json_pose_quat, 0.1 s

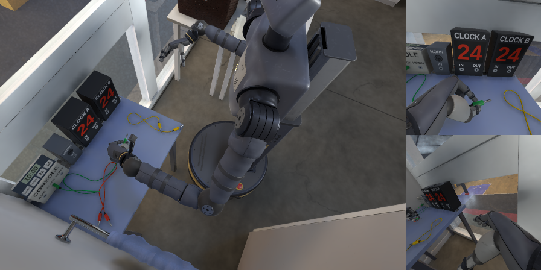R 416 -269 91, 6 81 -58, 100 -7 0, 96, tips 15 -12 123, 21 106 124, 4 106 125, -13 107 122, -28 104 102. L 546 197 55, -1 -64 -77, -100 2 0, 1, tips 16 -35 124, 16 -57 126, 6 -45 63, -11 -43 56, -22 -42 51. Base. Camera 232 559 1052, -2 -42 -91, -99 -14 9
{"right": {"position": [0.416, -0.269, 0.091], "rotation": [0.312, -0.649, -0.608, -0.335], "gripper": 0.096, "thumb": [0.015, -0.012, 0.123], "index": [0.021, 0.106, 0.124], "middle": [0.004, 0.106, 0.125], "ring": [-0.013, 0.107, 0.122], "little": [-0.028, 0.104, 0.102]}, "left": {"position": [0.546, 0.197, 0.055], "rotation": [0.244, 0.660, -0.669, 0.239], "gripper": 0.001, "thumb": [0.016, -0.035, 0.124], "index": [0.016, -0.057, 0.126], "middle": [0.006, -0.045, 0.063], "ring": [-0.011, -0.043, 0.056], "little": [-0.022, -0.042, 0.051]}, "base": [0.000, 0.000, 0.000]}

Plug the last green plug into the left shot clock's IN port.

{"left": {"position": [0.563, 0.201, 0.058], "rotation": [0.224, 0.713, -0.612, 0.259], "gripper": 0.000, "thumb": [0.018, -0.046, 0.121], "index": [0.018, -0.046, 0.122], "ring": [-0.011, -0.044, 0.055], "little": [-0.021, -0.042, 0.051]}}
